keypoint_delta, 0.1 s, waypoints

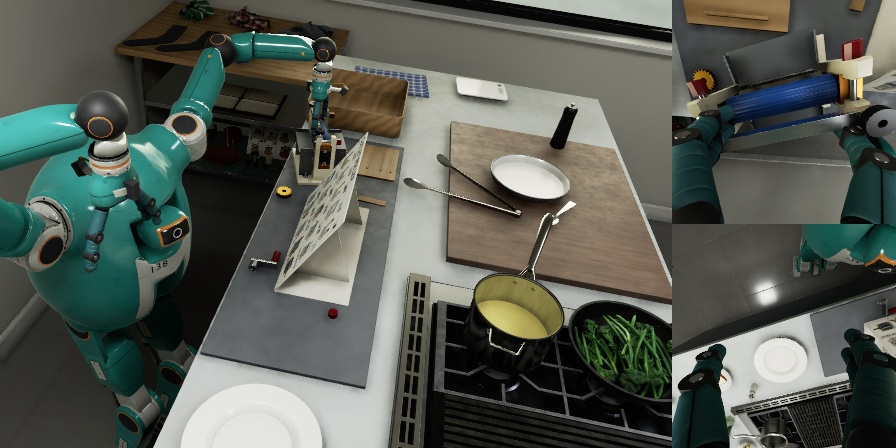R -296 673 761, 0 100 0, 43 0 90, 126, tips 0 -75 146, 12 74 147, -12 74 147. L 35 890 1629, 1 100 1, -15 1 -99, 108, tips 0 63 146, 12 -61 147, -12 -64 146. Base. Camera 1078, 6 62 78, 99 -10 0

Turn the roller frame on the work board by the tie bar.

R500500500500499500500500500 L495500497537500517460500484t500493501i500505501m500507502 B500500500
